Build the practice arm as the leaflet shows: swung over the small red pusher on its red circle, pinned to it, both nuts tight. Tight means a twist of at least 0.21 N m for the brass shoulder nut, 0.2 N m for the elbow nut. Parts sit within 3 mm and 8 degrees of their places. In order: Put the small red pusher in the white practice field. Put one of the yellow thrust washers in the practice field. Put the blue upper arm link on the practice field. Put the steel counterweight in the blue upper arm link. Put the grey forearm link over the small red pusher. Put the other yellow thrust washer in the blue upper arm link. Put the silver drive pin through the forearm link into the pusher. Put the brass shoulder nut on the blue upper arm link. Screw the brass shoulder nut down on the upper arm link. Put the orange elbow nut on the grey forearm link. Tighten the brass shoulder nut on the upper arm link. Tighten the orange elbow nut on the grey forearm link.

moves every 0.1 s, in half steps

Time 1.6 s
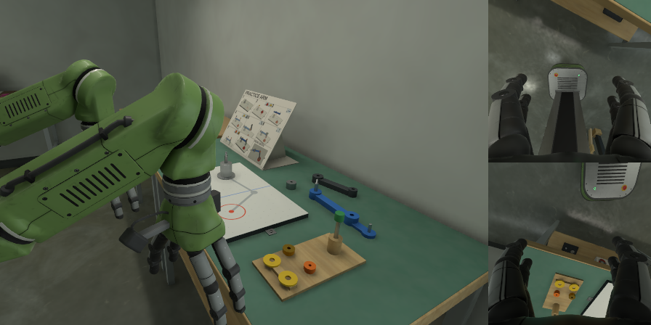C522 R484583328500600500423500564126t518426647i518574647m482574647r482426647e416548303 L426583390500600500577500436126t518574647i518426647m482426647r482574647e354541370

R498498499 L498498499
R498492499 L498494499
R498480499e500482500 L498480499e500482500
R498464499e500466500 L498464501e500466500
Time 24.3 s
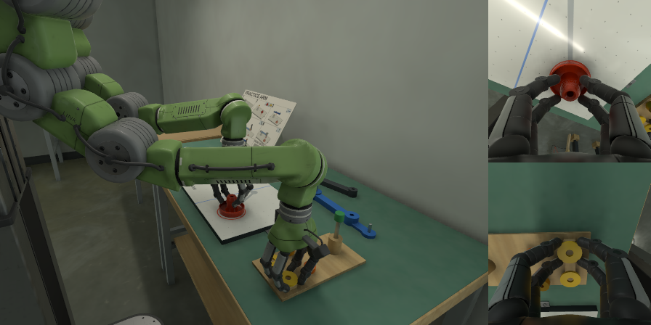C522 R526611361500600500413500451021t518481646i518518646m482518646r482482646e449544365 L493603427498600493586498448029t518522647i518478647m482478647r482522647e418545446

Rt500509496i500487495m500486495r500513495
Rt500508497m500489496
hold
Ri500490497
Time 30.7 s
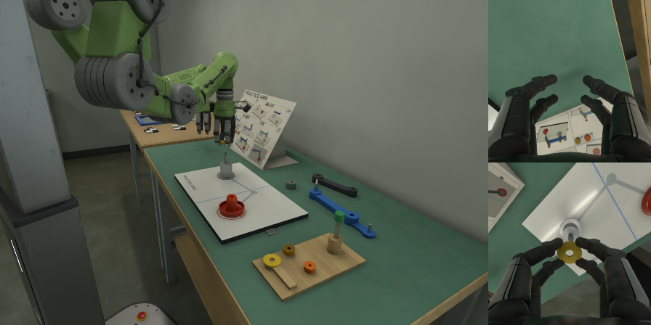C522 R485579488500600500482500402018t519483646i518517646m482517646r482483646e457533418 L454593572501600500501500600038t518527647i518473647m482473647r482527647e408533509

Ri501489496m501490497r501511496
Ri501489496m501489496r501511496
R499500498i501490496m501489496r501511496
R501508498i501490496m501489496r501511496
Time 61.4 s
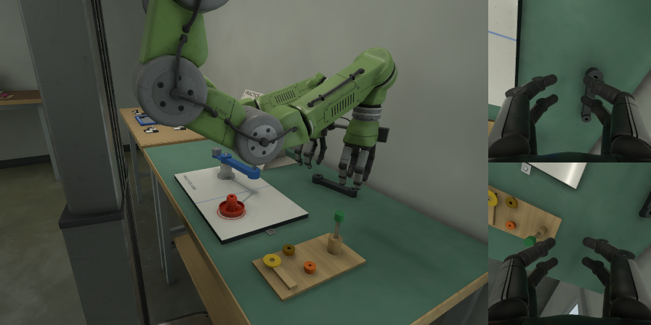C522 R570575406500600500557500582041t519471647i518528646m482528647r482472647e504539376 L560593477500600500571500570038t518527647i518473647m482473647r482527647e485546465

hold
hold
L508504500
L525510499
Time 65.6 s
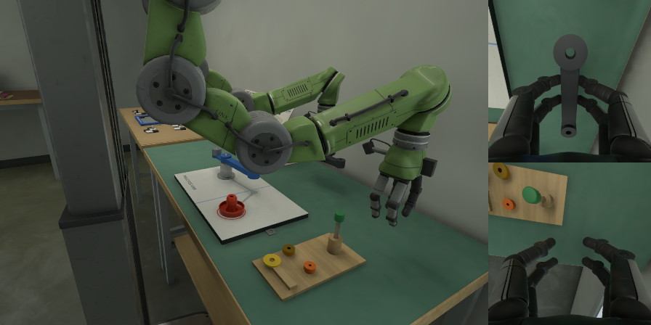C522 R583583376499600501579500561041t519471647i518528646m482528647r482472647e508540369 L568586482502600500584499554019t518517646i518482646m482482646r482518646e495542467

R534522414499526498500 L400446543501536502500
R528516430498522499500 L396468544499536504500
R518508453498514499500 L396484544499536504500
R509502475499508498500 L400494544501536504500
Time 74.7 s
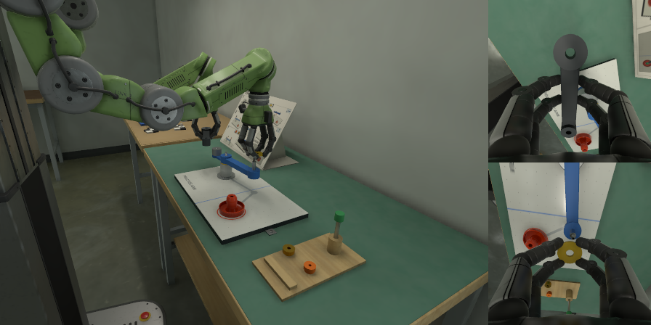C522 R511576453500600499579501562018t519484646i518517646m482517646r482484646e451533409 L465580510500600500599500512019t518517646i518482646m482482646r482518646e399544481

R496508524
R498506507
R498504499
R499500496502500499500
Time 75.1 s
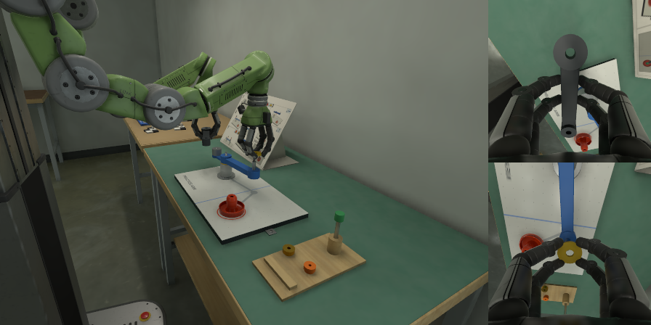C522 R511578456500600499578500563018t519484646i518517646m482517646r482484646e452534411 L465580510500600499599500512019t518517646i518482646m482482646r482518646e399544481

hold
hold
hold
R493500498
R490502494
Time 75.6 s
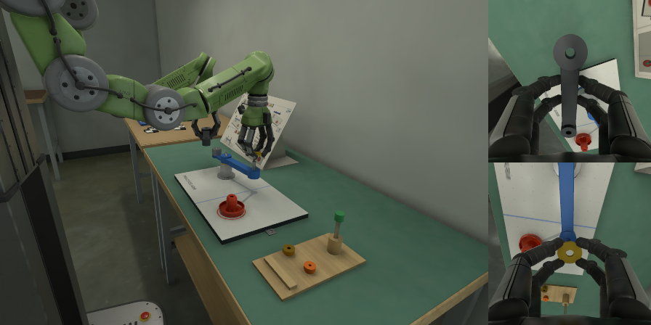C522 R511578456500600500578500563018t519484646i518517646m482517646r482484646e451534410 L465580510500600499599500512019t518517646i518482646m482482646r482518646e399544481

R492510494
R495518497
R498524499
R498530499
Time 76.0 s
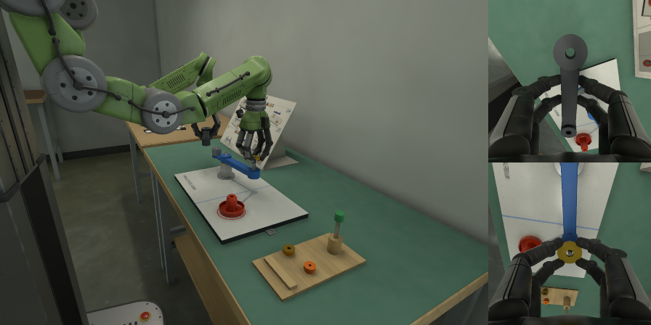C522 R510582456500600500578500563018t519484646i518517646m482517646r482484646e450536410 L465580510500600499599500512019t518517646i518482646m482482646r482518646e399544481

R499532498
R499530498t500505498i500492497m500492497r500508497
R496524499t500502499i500497499m500497499r500503499
R498514499t500499500i500501500m500501500r500499500
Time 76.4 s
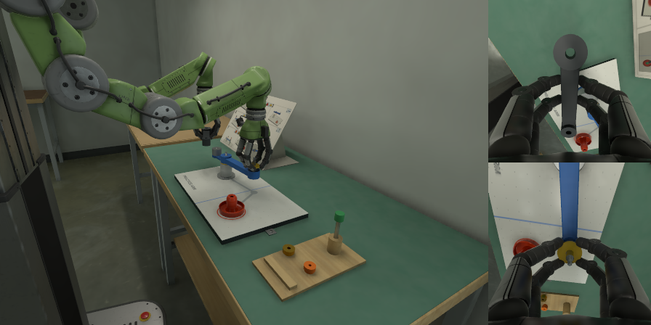C522 R510588456500600499578501563018t519483646i518517646m482517646r482483646e450539409 L465580510500600499599500512019t518517646i518482646m482482646r482518646e399544481

R498504499502500499500t500499500i500501500m500501500r500499500
Rt500498500i500502500m500502500r500499500
Rt500498500i500502500m500502500r500498500
Rt500494500i500506500m500506500r500494500
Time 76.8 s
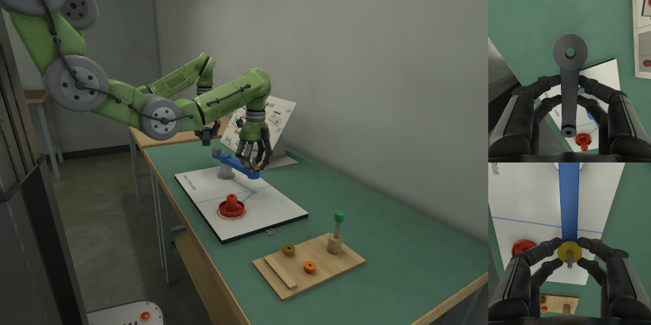C522 R510589456500600500578500563023t519481646i518520646m482520646r482481646e450539409 L465580510500600499599500512019t518517646i518482646m482482646r482518646e399544481

Rt499494500i500506500m500507500r500493500
Ri500504500m500505500
Rt500498501m500502501
hold
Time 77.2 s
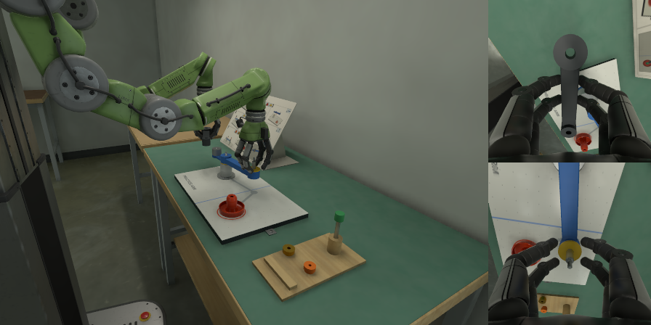C522 R510589456500600500578500563034t519475647i518525646m482526647r482474646e450539409 L465580510500600499599500512019t518517646i518482646m482482646r482518646e399544481

Ri500500501
hold
hold
R499498496
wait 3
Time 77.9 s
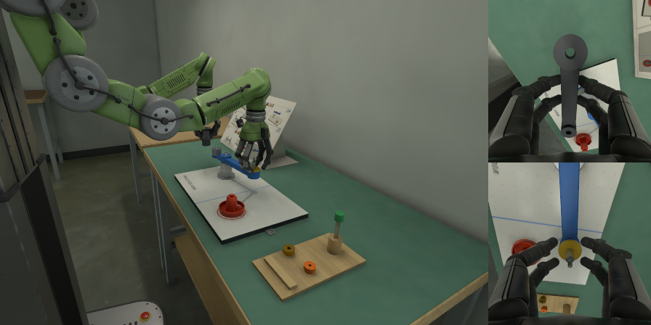C522 R510589455500600500578500563034t519475647i518525647m482525647r482474646e450540409 L465580510500600499599500512019t518517646i518482646m482482646r482518646e399544481

R498484499
R498466499
R498444499
R499436496 L499496496
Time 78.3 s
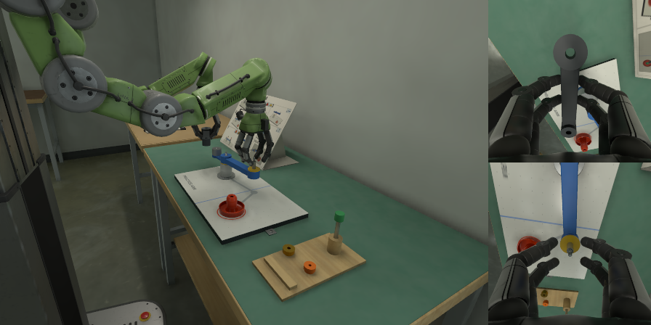C522 R510580455500600500578500563034t519475647i518525647m482525647r482474646e450537409 L465580510500600499599500512019t518517646i518482646m482482646r482518646e399544481

R506448492500502500500e507484504 L504484486500504500500e503480497
R517470485500504500500 L513472472500508500500
R540486464498508501500 L527468447500514500500
R562496441499514502500 L541472422500520500500
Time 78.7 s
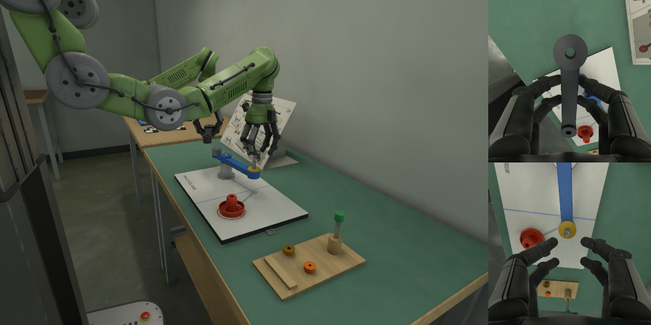C522 R516575450500600500581500559034t519475647i518525647m482525647r482474646e453534409 L469575502500600499600500504019t518517646i518482646m482482646r482518646e400540480

R574498421500518500500 L551480407500526500500
R575500411502520499500 L555492399500526500500
R570500402500520500500 L554498398499528498500
R565498399499520498500 L553498398499528498500
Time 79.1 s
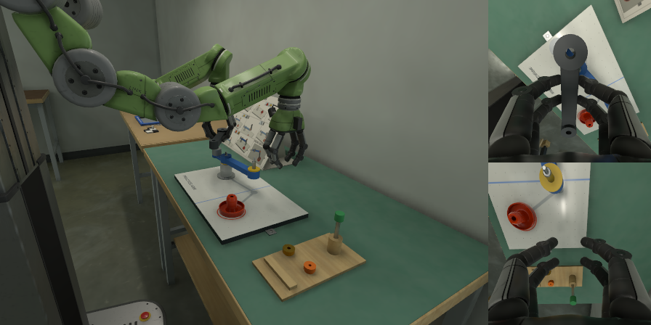C522 R532575431499600500588501547034t519475647i518525647m482525647r482474646e462532403 L481574481499600500599501484019t518517646i518482646m482482646r482518646e408538476

R559500398499520498500 L553498398499528498500
R556502397499522498500 L553496398499528498500
R556506395499522498500 L553496400498526499500
R554508396499520498500 L554498402498526499500
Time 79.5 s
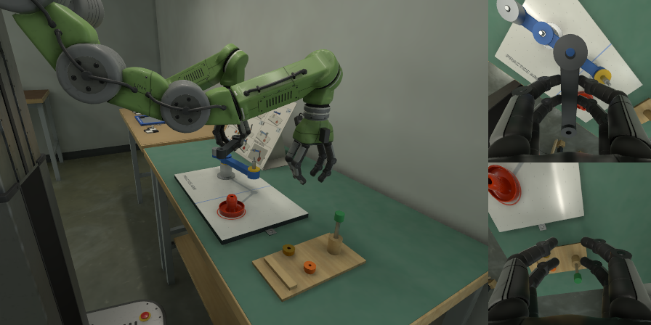C522 R545577409499600501595500532034t519475647i518525647m482525647r482474646e470530394 L493574460499600500594501465019t518517646i518482646m482482646r482518646e419536469

R554510396498520499500 L549498409499526498500
R553508400498520499500 L542498420499522498500
R547504414499516498500 L531500439498516499500
R539502431499514498500 L518504462497512497500
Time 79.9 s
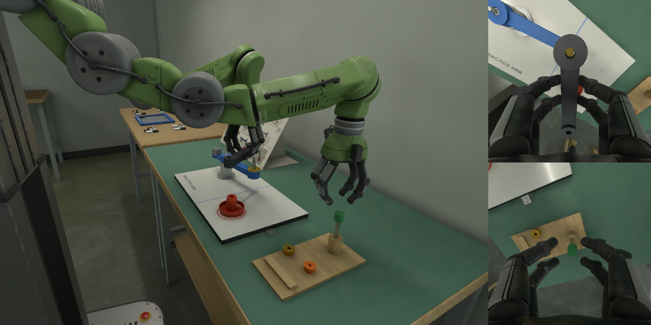C522 R556579389499600500598501519034t519475647i518525647m482525647r482474646e479524385 L502574444499600501587501451019t518517646i518482646m482482646r482518646e429533462

R524500454499510498500 L508506483
R512496476499506498500 L499506498
R502496493 L497502503
hold
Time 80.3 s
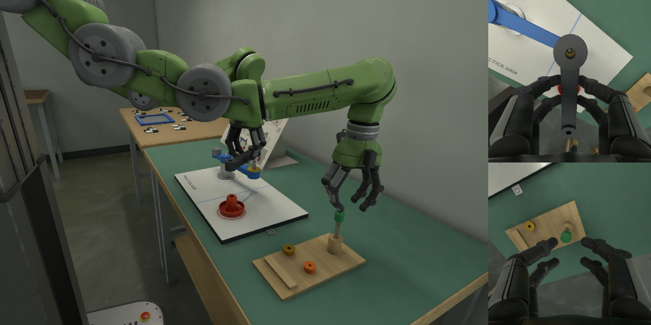C522 R560579384499600500599501515034t519475647i518525647m482525647r482474646e482521382 L503575443500600500587500450019t518517646i518482646m482482646r482518646e430534461

hold
hold
hold
hold
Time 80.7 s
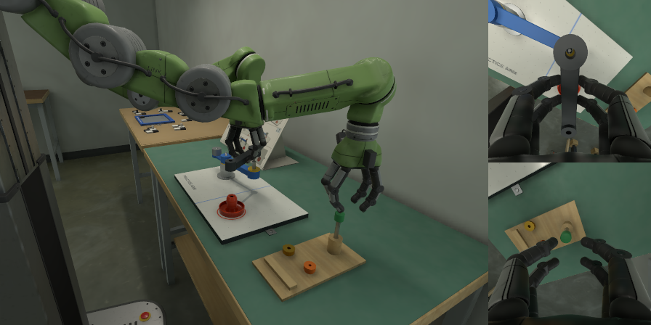C522 R560579384500600500599500515034t519475647i518525647m482525647r482474646e482521382 L503576443500600500587500450019t518517646i518482646m482482646r482518646e430534461

hold
R493496506 L495498504
hold
L495498504
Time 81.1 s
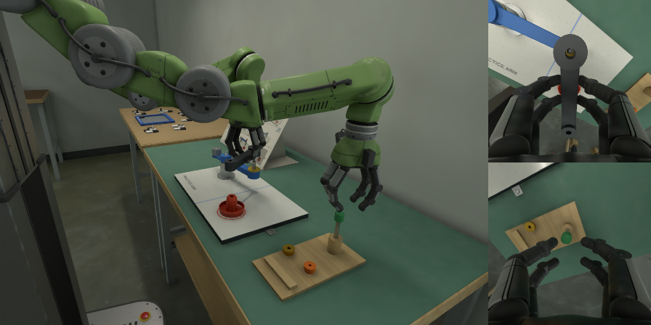C522 R559579384500600500599500516034t519475647i518525647m482525647r482474646e482521382 L503576443500600500587500450019t518517646i518482646m482482646r482518646e430534461

R496496501 L497498503
hold
hold
L498500501502502499500
L498502501t500477489i500535481m500535481r500466482
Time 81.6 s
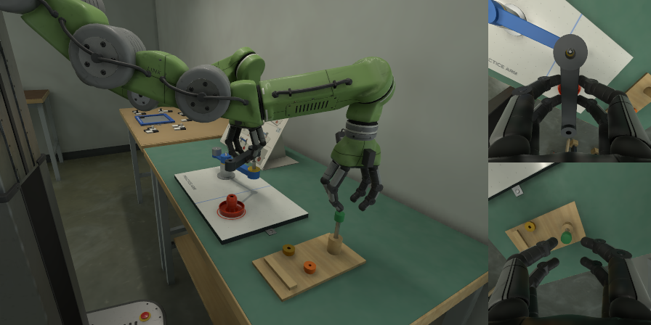C522 R559579384500600500599500516034t519475647i518525647m482525647r482474646e482521382 L503576443500600500586500450019t518517646i518482646m482482646r482518646e430534461

L496508501t500478490i500533482m500532483r500468484
L496518501t500480491i500531484m500531484r500470485
L496526501i500530485m500529485r500471486
L496530501t500481492i500529486m500529486r500472487
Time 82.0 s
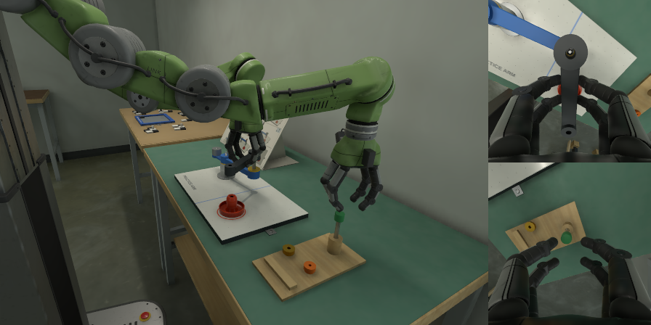C522 R559579384500600500599500516034t519475647i518525647m482525647r482474646e482521382 L503580443500600501586500449020t518518646i518482646m482482646r482518646e429535461

L499532502m500528486r500473487
L501532504t500485494i500523490m500523490r500478491
L502524506t500494498i500509497m500509497r500491497
L502516506t500501500i500499500m500499500r500500501
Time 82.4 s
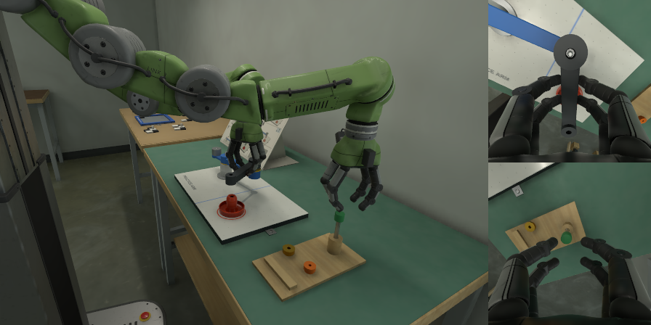C522 R559579384500600500599500516034t519475647i518525647m482525647r482474646e482521382 L503586443500600501586500449021t518518646i518482646m482482646r482518646e429538461

L501508504t500501500r500501500
Lt500501500i500499500m500499500r500501500
Lt500502500i500499500m500499500r500502499
Lt500505500i500495500m500495500r500505500
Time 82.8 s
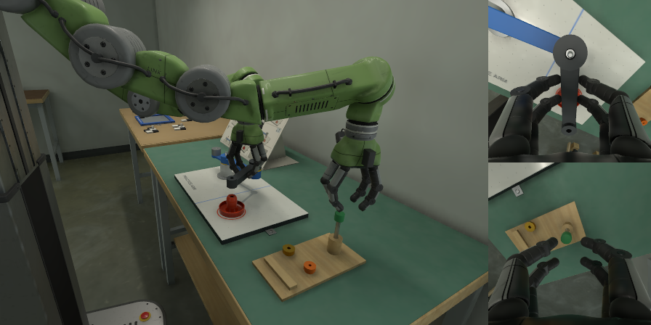C522 R559579384500600500599500516034t519475647i518525647m482525647r482474646e482521382 L504588444500600501586500449025t518520646i518479646m482479646r482521647e429538461

Lt500505500i500494500m500495500r500505500
Li500496500
Lt500502500i500498500
Lm500499500
R496498499
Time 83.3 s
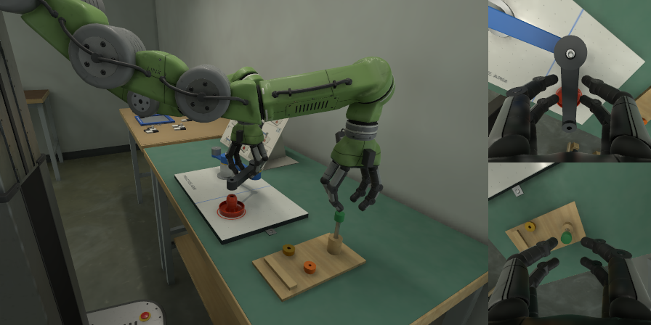C522 R559579384500600500599500516034t519475647i518525647m482525647r482474646e482521382 L504588444500600501586500449035t518526646i518474646m482475646r482525647e429538461

R492504494
R489510489
R489522491
R492532494
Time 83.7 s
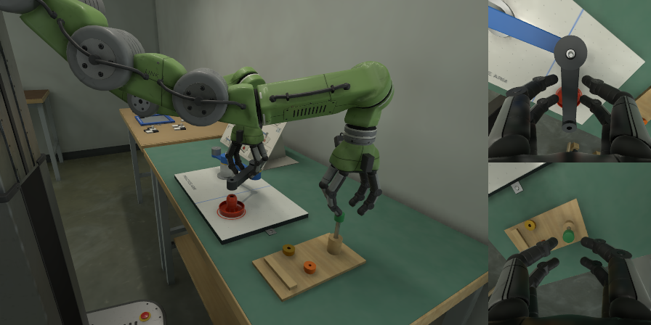C522 R558582383500600500599500516034t519475647i518525647m482525647r482474646e481523381 L504588444500600501586500449036t518526646i518474646m482474647r482525647e429538461

R495536497498502499500
R498530501t500503500i500497500m500497500r500501501
R497522503t500508500i500494500m500492500r500507501
R496510501t500506500r500511501
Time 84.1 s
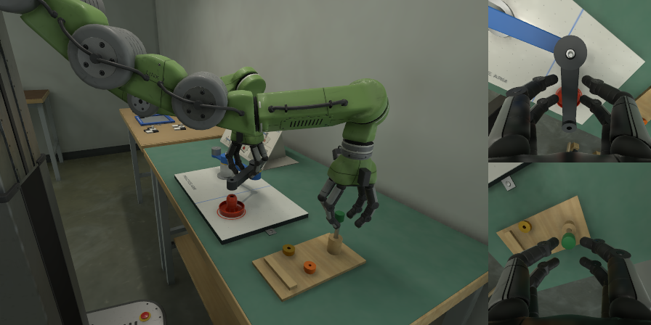C522 R558589382500600499599500515029t519478647i518523647m482523647r482475647e480524381 L504588444500600501586500449036t518526646i518474646m482474647r482525647e429538461

R494502502t500506500i500494500r500506500
R496498501t500505500i500494500m500495500r500506500
R496498501t500506498i500492497m500492497r500508497
Rt500512495i500482493m500482493r500518493
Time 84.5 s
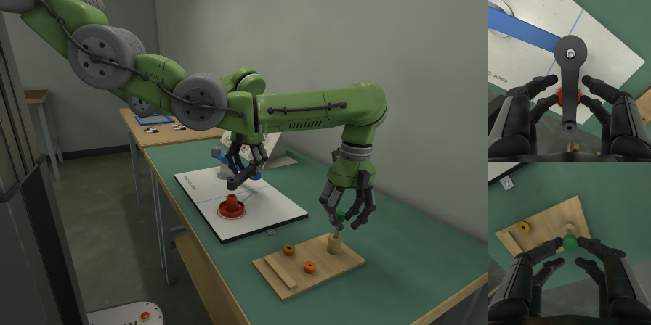C522 R558589382500600499599500515019t519484647i518518647m482515646r482485647e480525381 L504588444500600501586500449036t518526646i518474646m482474647r482525647e429538461

Rt500516493i500477489m500479490r500521490
Rt500513494i500481492m500487494r500513494
Rt500513495i500482493m500493497r500507497
Rt500511496i500484494m500495498r500506498
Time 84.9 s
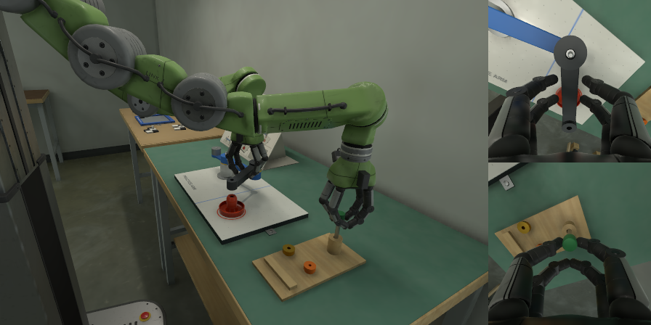C522 R558590382500600499599500515016t519485646i518517646m482506643r482494643e480525381 L504588444500600501586500449036t518526646i518474646m482474647r482525647e429538461

R496494501i500485495m500496499r500504499 L496496501
R496482501t500510497i500486495m500497499r500504499 L496484501
R496464501t500509497i500487496m500498500r500503499 L497468503
R496440501t500508497i500489496m500499500r500501499 L495450504
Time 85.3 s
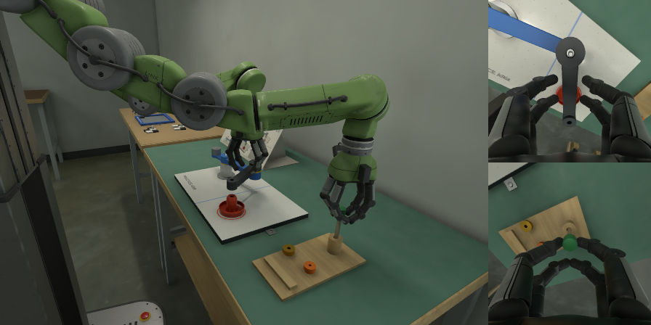C522 R558585382500600499599500515017t519485647i518517647m482507644r482494644e480524381 L504583444501600501586500449036t518526646i518474646m482474647r482526647e429537461

R494418502500498500500t500506497i500491497m500501500r500499500 L491440507501498502500
R482406511500488500500t500505498i500493498m500502501r500497501 L480452524501492502500
R468406526501478502500t500504498i500494498m500503501r500497501 L465474545500484500500
R445412547501458502500t500506498i500492497m500501500r500499500 L447490571500476500500
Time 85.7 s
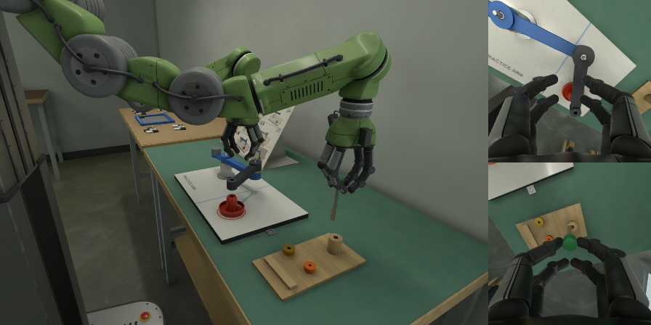C522 R554566385501600500596499526018t519484647i518518647m482509644r482491644e479522382 L499575450501600501590500456036t518526646i518474646m482474647r482526647e427535463

R423422565501442502500i500490497m500499500r500501500 L434496591500470500500
R409450575499432502500t500508498i500489496m500497499r500503499 L429498601501468502500
R406474578499426502500t500508497i500488496m500496499r500504499 L427500603501466502500
R406494578499426502500i500489496m500498499 L431500602501466502500
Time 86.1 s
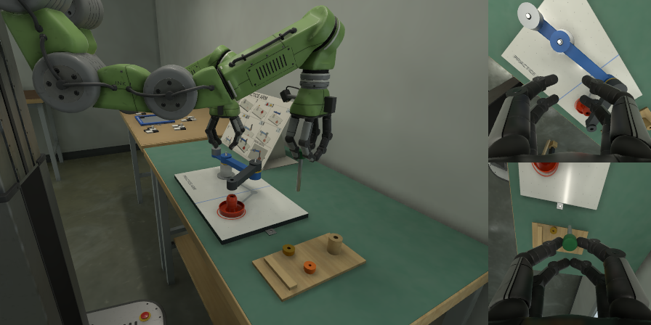C522 R536557401502600500572499570017t519484647i518517647m482507644r482493644e465522388 L484575471501600500598499479036t518526646i518474646m482474647r482526647e413539472

R407500576499426504500t500506498i500491497m500501500r500499500 L433502602501466502500
R407502576499424504500i500493498m500502501r500498501 L433502602501466502500
R409500575501424504500t500504499m500503501r500497501 L431502602502466501500
R412500572501430502500i500494498 L429500603502466501500
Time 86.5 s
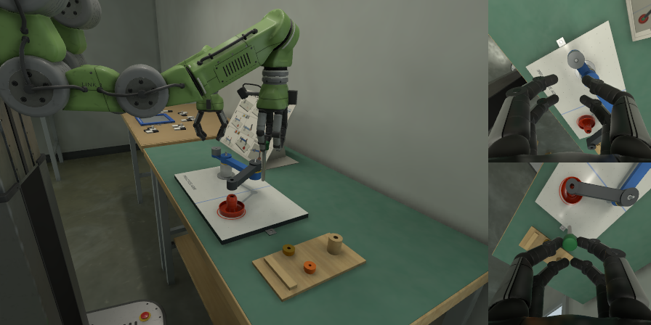C522 R517557417501600500525500597018t519484647i518517647m482509645r482491645e450522392 L470575493501600500600499504036t518526646i518474646m482474647r482526647e401540477

R419500566501436502500 L429502601501466502500
R437502551499450502500i500495498m500502500r500498500 L426508600501466502500
R458508535499466502500 L426516598503466503500
R478510519501482502500e484486500 L423532594503466503500
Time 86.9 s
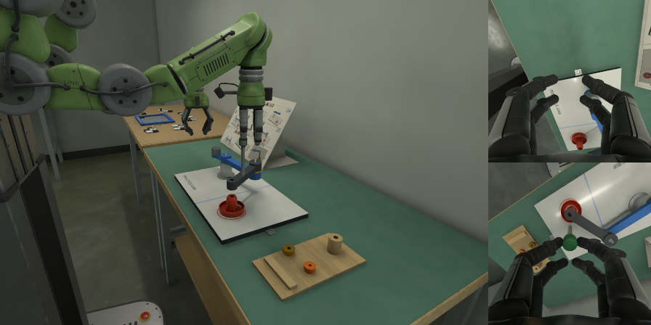C522 R505558427501600500494501600018t519484647i518518647m482511645r482489645e440522394 L455577514500600500596500528036t518526646i518474646m482474647r482526647e392541479

R491510507t499505498i500492498m500499500r500501500 L422546592501468502500
R496506499501498502500t499507497i500490497m500496499r500504499 L419554589501468502500
Ri500489497m500495499 L415552584502466501500
R498498499i500490497m500497499 L420544572502470501500
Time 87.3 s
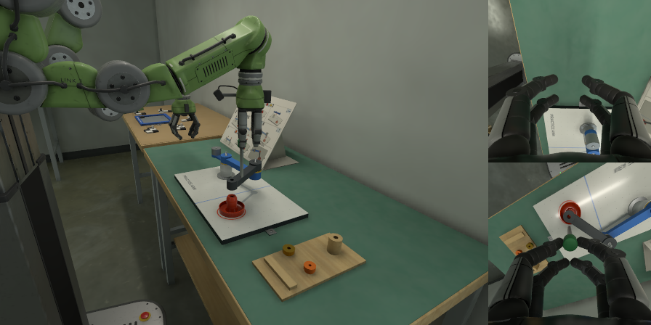C522 R505559427500600500492500600017t518485647i518518647m482508644r482492644e439521394 L438588532500600499587500550036t518526646i518474646m482474647r482526647e387547480

Rt501506498m500499500r500501500 L431536559502476501500
Rt501505498i500492497m500501500r500499500 L451524541502484501500
Rm500502501r500498501 L471512523502490501500
Rt500504499i500493498m500503501 L486504508
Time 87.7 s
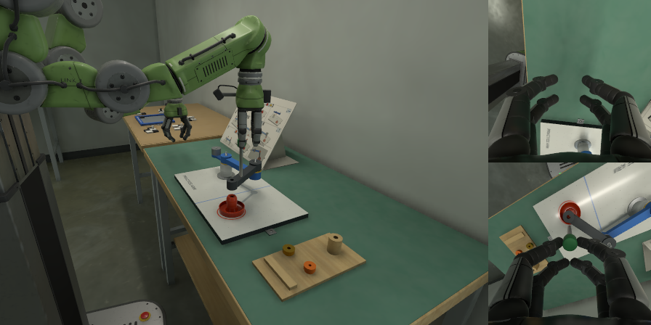C522 R505559427500600500492500600017t519484647i518517647m482508644r482491644e439521394 L429592540500600500581500559036t518526646i518474646m482474647r482526647e385550480

hold
Rt500505498m500501500
Rr500499500
Rt500504498i500494498m500501500
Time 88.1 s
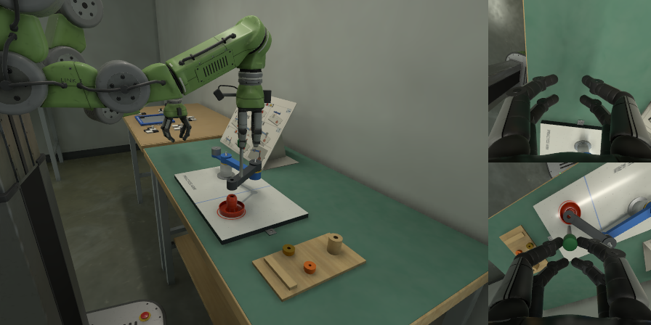C522 R505559427500600500492500600018t519484647i518518647m482510645r482490645e439521394 L429592540499600500581501559036t518526646i518474646m482474647r482526647e385550480

Le496452495
Rt500505498i500492497m500499499r500501499 L499498498
R499500496t500508497i500489496m500496498r500504498 L501498498
Rt500509497i500488495m500494498r500505498
Rt500510497i500486495m500494498r500506498 L499500498
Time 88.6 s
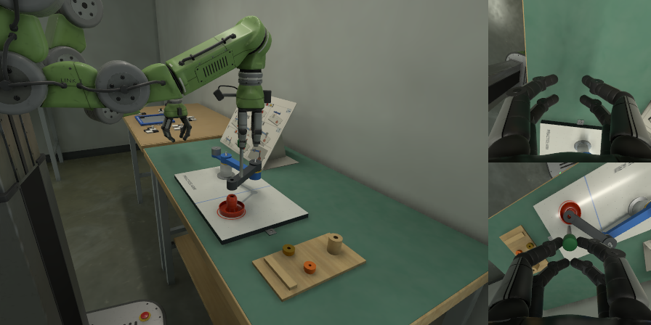C522 R505559427500600500492500600017t519484647i518517647m482508643r482493643e439521394 L430592539499600500581501559036t518526646i518474646m482474647r482526647e385550480

hold
Rt500509497i500488496m500497499r500503499
R493500496502500499500t500507497i499490497m500500501r500500501
R481502493504500501500t500505498i499492498m500502501r500498501
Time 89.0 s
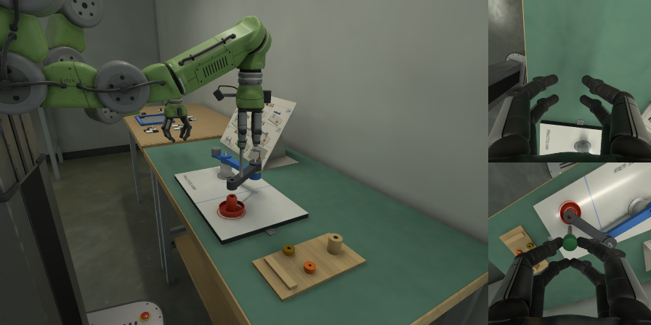C522 R504560427500600500492500600017t519485647i518517647m482507644r482493644e439521393 L430592539499600500581501559036t518526646i518474646m482474647r482526647e385550480

R472502489506500500500t500504498i499493498m500503501r500497501
R470502488508500500500t500503499i499494498m500504501r500496501
R474502489506500500500i499495498r500496501e482518488
R486502494t500505498i499493497m500501500r500499500
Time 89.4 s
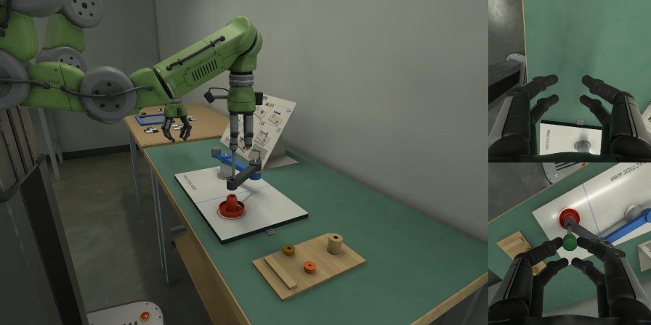C522 R499560425500600505492495600018t519484647i518518647m482511645r482490645e433524390 L429592539499600500581500559036t518526646i518474646m482474647r482526647e385550480

Rt500506498i499492497m500498499r500502499
R500498500501500502500t500507498i499490497m500496499r500504499
Rt500508497i499488496m500495498r500505498
Ri499488496
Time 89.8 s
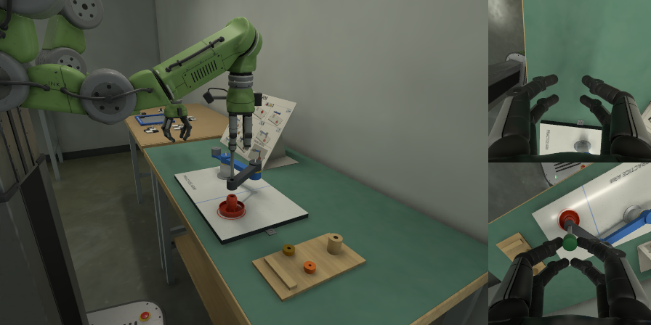C522 R499561425499600506492494600017t519484647i518517647m482508644r482492644e434525390 L430592539499600500581501559036t518526646i518474646m482474647r482526647e385550480

Ri499490497m500499500r500501500
Rt500506497i499491497m500501500r500499500
Rt500506498i499492498m500501501
R498500499t500505499i499492498m500502501r500498501
